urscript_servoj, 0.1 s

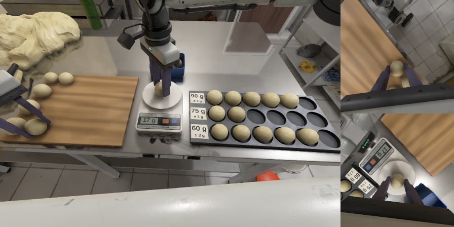R joints 108 7 -108 77 -68 79 -55, 488 2 69, 0 0 -100, 87 50 0, 50. L joints 120 80 -120 115 -86 87 -94, 376 397 38, 0 0 -100, -80 60 0, 50. Torso joints 281. Base. Head -4 56. Camera 141 -5 418, 56 -4 -83, -7 -100 0
servoj([1.8900, 0.1171, -1.8906, 1.3441, -1.1954, 1.3862, -0.9563]) # right
rq_move(156) # right
servoj([2.0869, 1.4009, -2.0975, 2.0049, -1.5035, 1.5245, -1.6385]) # left
rq_move(156) # left
set_torso([0.281])
set_base([0.000, 0.000, 0.0000])
set_head([-0.0693, 0.9766])

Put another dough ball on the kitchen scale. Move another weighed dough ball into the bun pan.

servoj([1.9134, 0.1869, -1.8831, 1.4226, -1.1954, 1.3864, -0.9569]) # right
rq_move(161) # right
servoj([2.1157, 1.3770, -2.0560, 2.0012, -1.4599, 1.5796, -1.6192]) # left
rq_move(162) # left
set_head([-0.0688, 0.9755])
